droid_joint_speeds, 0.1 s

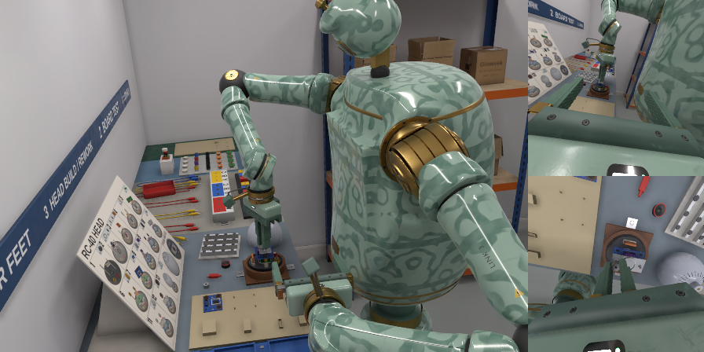R joints 105 33 -129 134 -130 71 -122, 300 -146 103, 2 0 -100, 44 -90 1, 14. L joints -21 60 -10 129 158 -60 93, 243 144 208, 2 -100 -1, -100 -2 0, 110. Torso joints 376. Base. Camera 380 923 718, -8 -92 -37, -99 11 -7

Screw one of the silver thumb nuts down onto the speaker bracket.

[-0.04, -0.01, -0.02, -0.03, -0.03, -0.02, 0.01, 0.91, 0.00, 0.00, 0.00, 0.00, 0.00, 0.00, 0.00, 0.00, 0.000, 0.000, 0.000, 0.00]
